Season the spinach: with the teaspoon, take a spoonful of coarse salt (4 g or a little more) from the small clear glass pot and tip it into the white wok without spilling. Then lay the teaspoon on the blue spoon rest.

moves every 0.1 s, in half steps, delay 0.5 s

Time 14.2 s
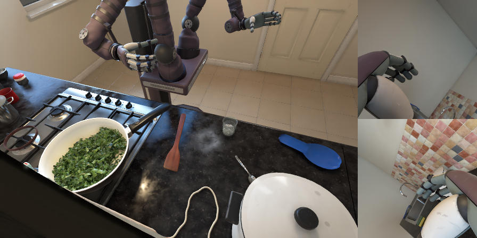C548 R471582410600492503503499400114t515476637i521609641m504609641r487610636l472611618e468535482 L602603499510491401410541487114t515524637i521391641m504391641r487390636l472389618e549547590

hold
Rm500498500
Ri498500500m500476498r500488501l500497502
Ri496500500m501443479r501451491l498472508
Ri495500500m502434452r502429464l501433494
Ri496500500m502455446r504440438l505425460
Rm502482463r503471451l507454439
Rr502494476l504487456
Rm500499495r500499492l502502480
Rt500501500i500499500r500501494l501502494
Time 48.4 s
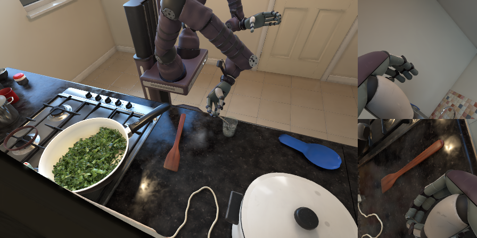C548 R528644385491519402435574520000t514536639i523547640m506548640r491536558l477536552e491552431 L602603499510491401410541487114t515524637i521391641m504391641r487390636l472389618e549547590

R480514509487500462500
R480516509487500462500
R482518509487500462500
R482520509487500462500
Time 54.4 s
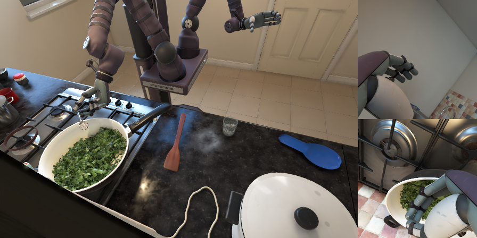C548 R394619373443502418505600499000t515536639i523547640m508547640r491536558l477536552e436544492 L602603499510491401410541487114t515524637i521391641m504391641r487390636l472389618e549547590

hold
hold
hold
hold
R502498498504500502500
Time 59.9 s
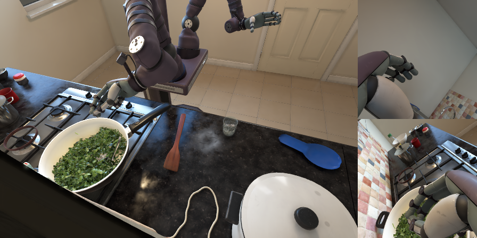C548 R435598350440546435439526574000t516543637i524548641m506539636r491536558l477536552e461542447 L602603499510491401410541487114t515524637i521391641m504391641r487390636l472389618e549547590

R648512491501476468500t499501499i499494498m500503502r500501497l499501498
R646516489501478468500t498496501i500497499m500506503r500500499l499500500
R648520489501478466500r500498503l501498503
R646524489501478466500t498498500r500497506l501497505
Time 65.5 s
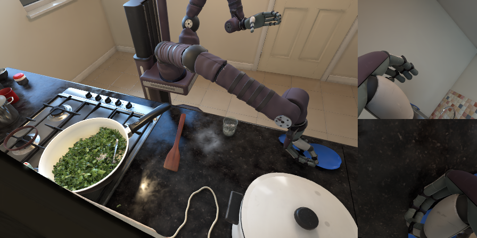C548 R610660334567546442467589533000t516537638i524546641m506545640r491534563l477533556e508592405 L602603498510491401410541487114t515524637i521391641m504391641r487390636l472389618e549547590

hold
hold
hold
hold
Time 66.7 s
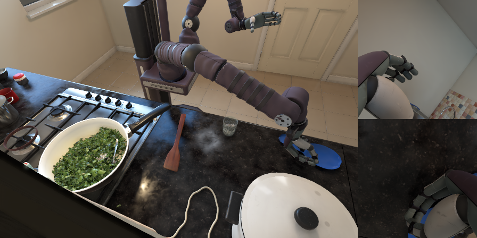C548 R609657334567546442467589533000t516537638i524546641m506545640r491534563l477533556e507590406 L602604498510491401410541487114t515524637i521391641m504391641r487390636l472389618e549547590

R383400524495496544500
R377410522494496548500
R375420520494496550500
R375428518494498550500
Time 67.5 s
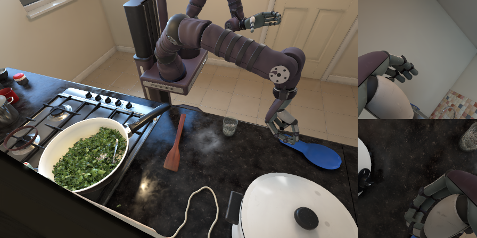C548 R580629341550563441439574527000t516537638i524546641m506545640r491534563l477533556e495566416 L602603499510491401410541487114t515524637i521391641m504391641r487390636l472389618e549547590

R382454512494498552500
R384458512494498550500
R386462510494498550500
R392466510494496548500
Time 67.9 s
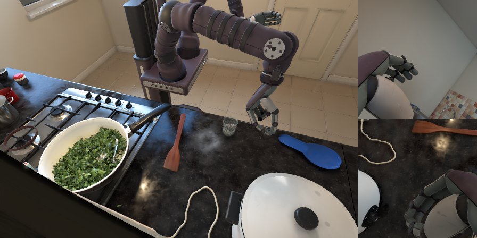C548 R560620343533572439420556523000t516537638i524546641m506545640r491534563l477533556e490559422 L602603498510491401410541487114t515524637i521391641m504391641r487390636l472389618e549547590

R404470509493498542500
R420476509495498536500
R442482506497500526500
R460488505497500518500
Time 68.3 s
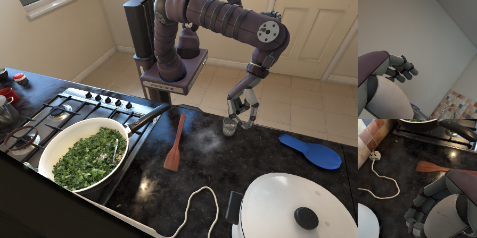C548 R540614344514576436408533520000t516537638i524546641m506545640r491534563l477533556e486554427 L602603498510491401410541487114t515524637i521391641m504391641r487390636l472389618e549547590

R476492503498500510500
hold
R494498502
hold
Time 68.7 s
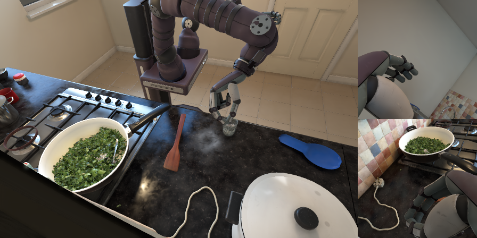C548 R526610345499575434403514518000t516537638i524546641m506545640r491534563l477533556e483551431 L602603499510491401410541487114t515524637i521391641m504391641r487390636l472389618e549547590

hold
hold
R488498504500502498500
R476498505500504496500
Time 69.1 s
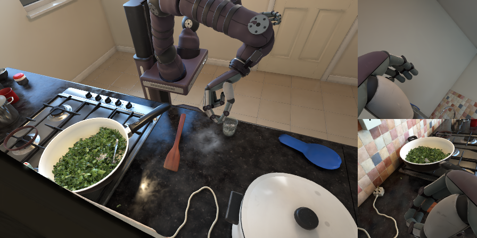C548 R523609345496575434402510517000t516537638i524546641m506545640r491534563l477533556e482550432 L602603499510491401410541487114t515524637i521391641m504391641r487390636l472389618e549547590

R450498508502506492500
R426498510504510488500
R394496514505514484500
R368496516505518480500
R351496519507520476500
R341496521507522474500
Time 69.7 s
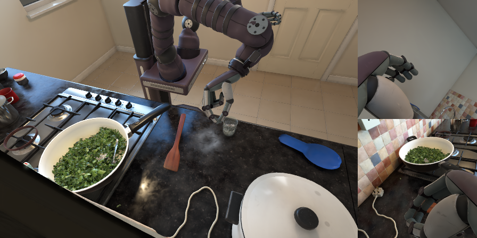C548 R521609345496575434402511519000t516537638i524546641m506545640r491534563l477533556e480549433 L602604498510491401410541487114t515524637i521391641m504391641r487390636l472389618e549547590

R337496522507524472500
R335498522507524472500
R333498522507524472500
R335498522507522474500
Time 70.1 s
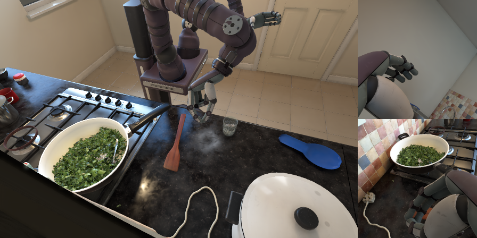C548 R505609347497577436405519526000t516537638i524546641m506545640r491534563l477533556e470544441 L602603498509491401410541488114t515524637i521391641m504391641r487390636l472389618e549547590

R337496522507522474500
R343496521507522474500
R361496519507520478500
R382498516505516482500
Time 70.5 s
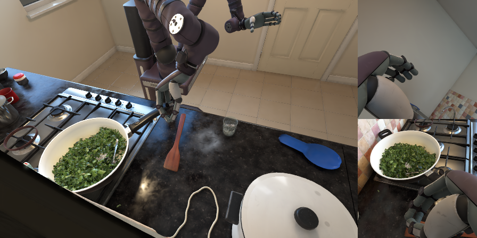C548 R480609350501579439413531539000t516537638i524546641m506545640r491534563l477533556e461540454 L602603499510491401410541487114t515524637i521391641m504391641r487390636l472389618e550547590

R414498513504512486500
R440498508502508490500
R466498505
hold
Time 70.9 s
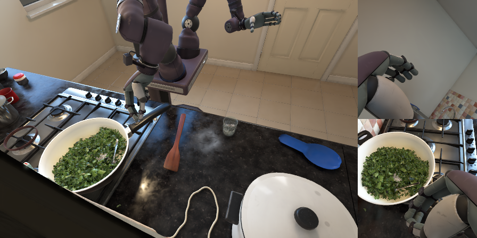C548 R454609353506581442424541550000t516537638i524546641m506545640r491534563l477533556e456539461 L602603499509491401410541488114t515524637i521391641m504391641r487390636l472389618e550547590

R494498502
hold
hold
hold
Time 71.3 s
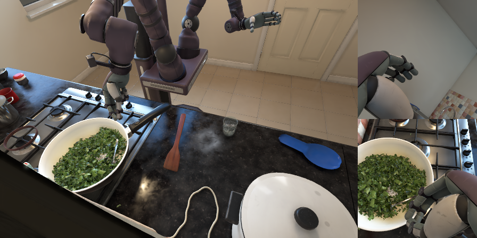C548 R441609355508582443431546556000t516537638i524546641m506545640r491534563l477533556e455539462 L602603499510491401410541487114t515524637i521391641m504391641r487390636l472389618e550547590

hold
hold
hold
R502500502
hold
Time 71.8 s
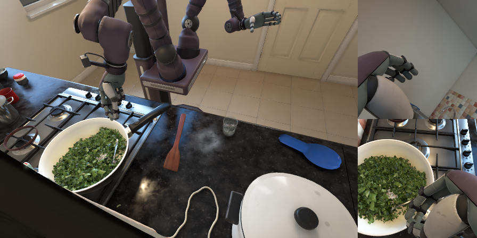C548 R439609355508582443431546556000t516537638i524546641m506545640r491534563l477533556e455539462 L602603499510491401410541487114t515524637i521391641m504391641r487390636l472389618e550547590

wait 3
Rt500499500i500501500m499498499
Rt500490503i502515504m499493493r500499501
Rt499466505i500535506m498486471r500499502l500500502
Rt498455503i495551502m499488453r500498505l500499503
Rt500450496i492541498m501498452r500499506l500499505
Ri494524496l500499505
Rt501483495i495514496
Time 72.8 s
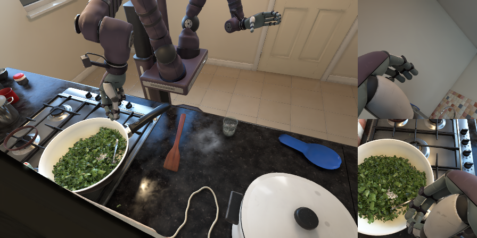C548 R440609355508582443431546556000t516535639i524550642m506543639r491534563l477533556e455539462 L602603499510491401410541487114t515524637i521391641m504391641r487390636l472389618e550547590

Ri497508497m501501497
Rt500499499
Rt499505502i499495499m500501499
R496500500502498500500t499514502i499488500
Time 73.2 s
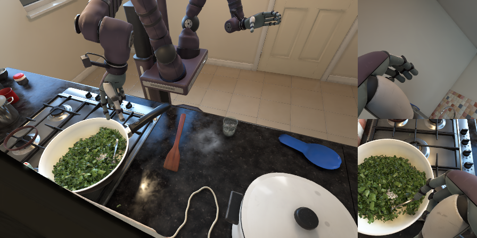C548 R440609355508582443431546556073t516480639i518602643m506534583r491532569l477532561e455539462 L602603499510491401410541487114t515524637i521391641m504391641r487390636l472389618e550547590

R494502500502494502500t500518502i500488500
R488508498504488504500i500487500
R484512499506480506500t500510499i500488500
R478518499508472508500t500510493i500488496
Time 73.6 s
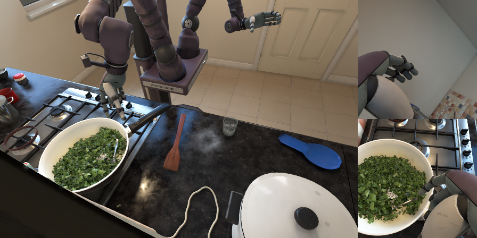C548 R440609355508582443431546556080t516476637i515608640m507535580r491533570l477532563e455539462 L602603499510491401410541487114t515524637i521391641m504391641r487390636l472389618e550547590

R476522499510466508500t499512488i500488490
R474524497510464510500t500510486i500486483
R472526497512464510500t500511489i500488487
R472530497512462510500t500513494i500489493
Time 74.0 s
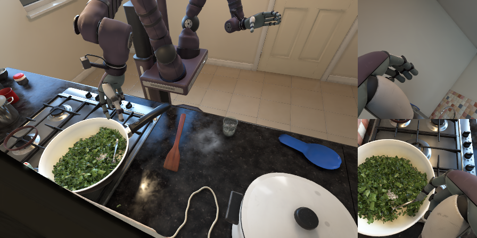C548 R438611354510583446428544554053t515495639i515591640m506535580r491533570l477532563e455539461 L602603499510491401410541487114t515524637i521391641m504391641r487390636l472389618e550547590

R472532497512462510500t500511497i501490499
R472532497510464510500t501511499i501488500
R474532497510464510500t500500499i500499499m500500499l500500499
R474534497510466510500t500503498i500497497m500500497r500500498l500500497
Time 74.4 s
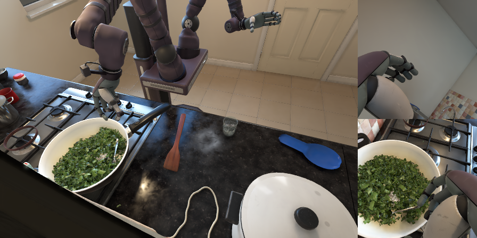C548 R435615354516587453417537541029t515510625i515573624m506535580r491533570l477532563e455539460 L602603499510491401410541487114t515524637i521391641m504391641r487390636l472389618e550547590

R478536497510468510500t500502500i500496500m501500500r500499500l501500500
R480534497508472508500t500498500i501495500m500500501
R482534499506476508500t500502499i501491498m500500498r500500498l500500499
R484534501506478506500t501500500i500499500m500500501r500500501l499500500
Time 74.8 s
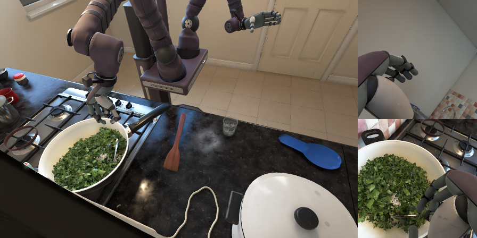C548 R431620354520591463408530525011t516522622i516561623m506535580r491533570l477532563e455540457 L602603499510491401410541487114t515524637i521391641m504391641r487390636l472389618e550547590

R486534500506480506500t501506499i501496498m500500499r500501499l500500499
R486532498504482504500t501503501i500502502m500500503r500500502l500500502
R488532498504486504500t500503500i500497500m499500500r500501500l500500501
R490532500504488504500t500499501i499502502m500500501r500500501
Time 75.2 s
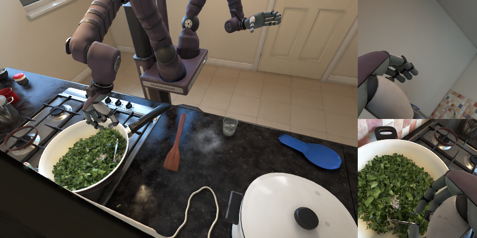C548 R427626353521593471404525511009t515522621i517557622m507535579r491532569l478532562e456541454 L602603498510491401410541487114t515524637i521391641m504391641r487390636l472389618e550547590

R492530500502490504500t500499500
R496530500502490502500
R496530498502492502500i500501500
R498530498502494502500t500501500
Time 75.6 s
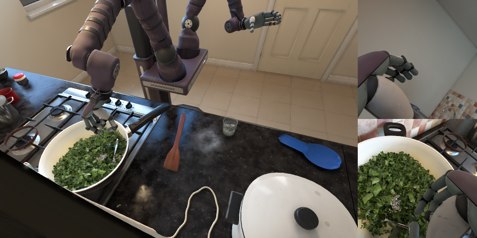C548 R425632353521595476402522502003t516527621i517556622m507535579r491532570l478532563e456541452 L602603499510491401410541487114t515524637i521391641m504391641r487390636l472389618e550547590

R498528500502496502500
R498526500500496502500
R500526500
R500524500500498500500
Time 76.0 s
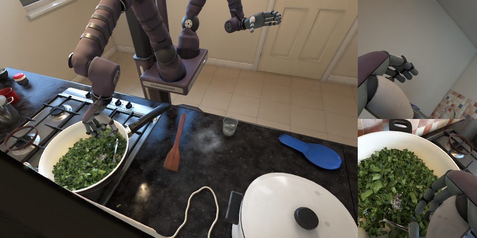C548 R424637353521596479402521496005t516526621i516557623m507535579r491532570l478532563e457542449 L602603499510491401410541487114t515524637i521391641m504391641r487390636l472389618e550547590

R502524498500498500500
R502524498
R504524498
R504522498
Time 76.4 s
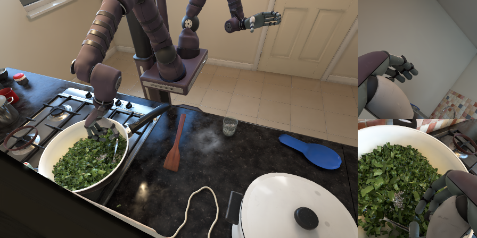C548 R424642353520596481402520494004t516527621i516558623m507535579r491532570l478532563e458543447 L602603498510491401410541487114t515524637i521391641m504391641r487390636l472389618e550547590

R504518500
R502516500
R502512500
R500508500
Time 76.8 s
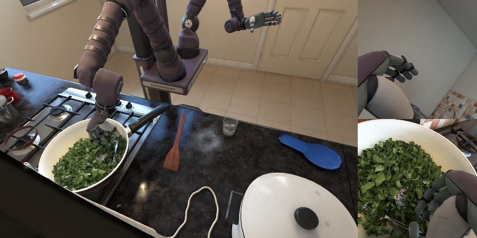C548 R424646352521596481402520493004t516527621i516558623m507535579r491532570l478532563e458544444 L602603498510491401410541487114t515524637i521391641m504391641r487390636l472389618e550547590

R500504500
R500502502
hold
hold
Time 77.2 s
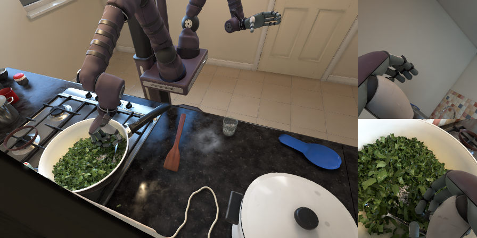C548 R425649352521596481402520493004t516527621i516558623m507535579r491532570l478532563e459545442 L602603498510491401410541487114t515524637i521391641m504391641r487390636l472389618e550547590

hold
hold
hold
hold
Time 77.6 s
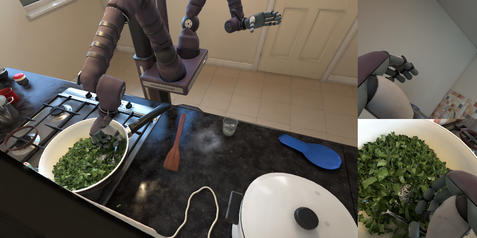C548 R425650351521596481402520493004t516527621i516558623m507535579r491532570l478532563e459545442 L602603498510491401410541487114t515524637i521391641m504391641r487390636l472389618e550547590

hold
hold
hold
hold
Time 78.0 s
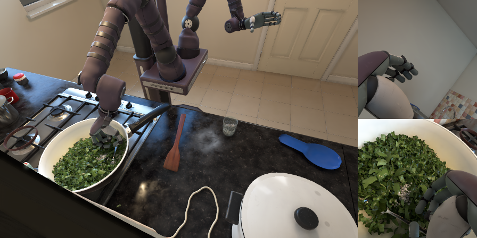C548 R425650352521596481402520493004t516527621i516558623m507535579r491532570l478532563e459545442 L602603498510491401410541487114t515524637i521391641m504391641r487390636l472389618e550547590

hold
hold
hold
hold
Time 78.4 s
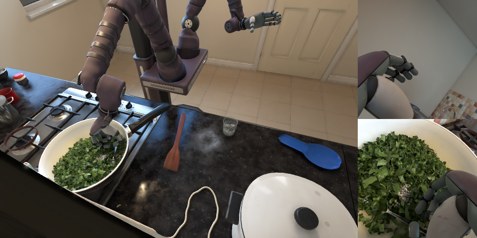C548 R425650351521596481402520493004t516527621i516558623m507535579r491532570l478532563e459545442 L602603498510491401410541487114t515524637i521391641m504391641r487390636l472389618e550547590

hold
hold
hold
hold
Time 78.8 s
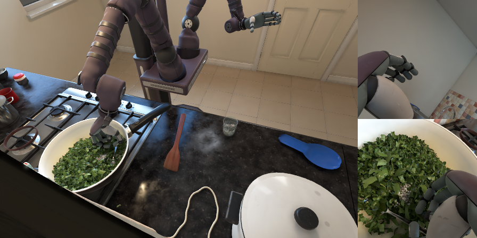C548 R425650351521596481402520493004t516527621i516558623m507535579r491532570l478532563e459545442 L602603498510491401410541487114t515524637i521391641m504391641r487390636l472389618e550547590

R500500502
R500504500
R502508500500502500500
R502512500
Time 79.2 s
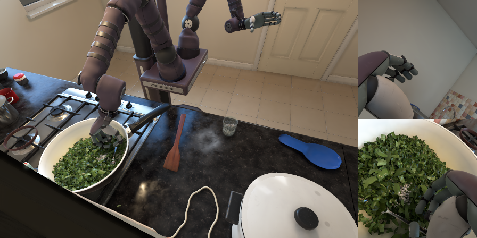C548 R425650351521596481402520493004t516527621i516558623m507535579r491532570l478532563e459545442 L602603498510491401410541487114t515524637i521391641m504391641r487390636l472389618e550547590

R502512500500502498500
R502514500500502498500
R502514500
R502514500500502498500
R502512500
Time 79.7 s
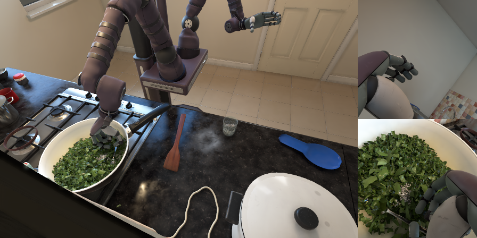C548 R425651351520596481402520494004t516527621i516558623m507535579r491532570l478532563e459545441 L602603498510491401410541487114t515524637i521391641m504391641r487390636l472389618e550547590

R502512500500504498500
R502512500
R502514500
R502512500
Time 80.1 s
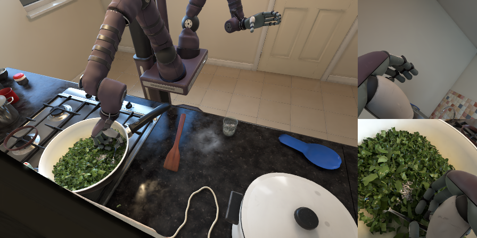C548 R426653351521596481402520495004t516527621i516558623m507535579r491532570l478532563e460546439 L602603498510491401410541487114t515524637i521391641m504391641r487390636l472389618e550547590

hold
hold
hold
hold
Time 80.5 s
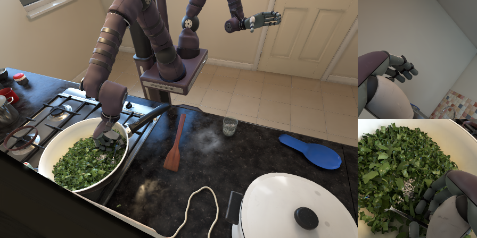C548 R426655351522596480402521497004t516527621i516558623m507535579r491532570l478532563e460547438 L602603498510491401410541487114t515524637i521391641m504391641r487390636l472389618e550547590

hold
hold
hold
hold
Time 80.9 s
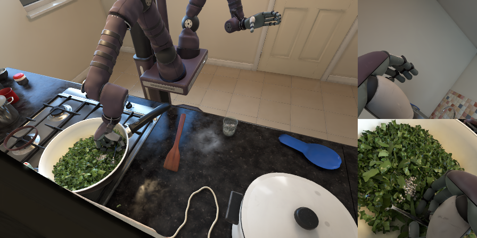C548 R426657350522596480402521497004t516527621i516557623m507535579r491532570l478532563e461547437 L602603498510491401410541487114t515524637i521391641m504391641r487390636l472389618e550547590

Ri499500499
Rt500505500i500495500
hold
hold
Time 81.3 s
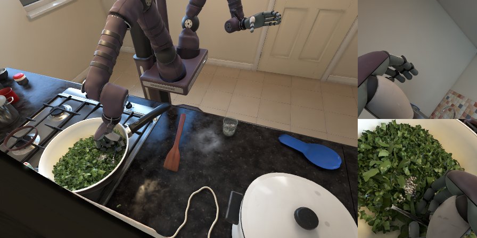C548 R426657350522596480402521497004t516527621i516557623m507535579r491532570l478532563e461547437 L602603498510491401410541487114t515524637i521391641m504391641r487390636l472389618e550547590

Ri501495500
Ri501495500
Rt501501500i501494500
Rt501502500i501494499
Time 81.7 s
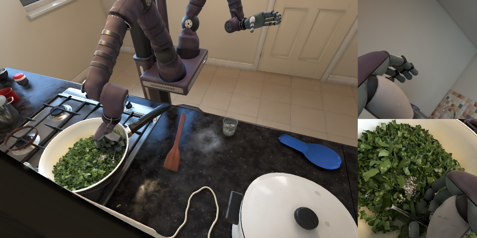C548 R426657350522596480402521497001t516529621i516556623m507535579r491532570l478532563e461547437 L602603498510491401410541487114t515524637i521391641m504391641r487390636l472389618e550547590

Rt501503500i501494499
Rt500504500i500494500
Rt500504500i500496500
Rt500504500
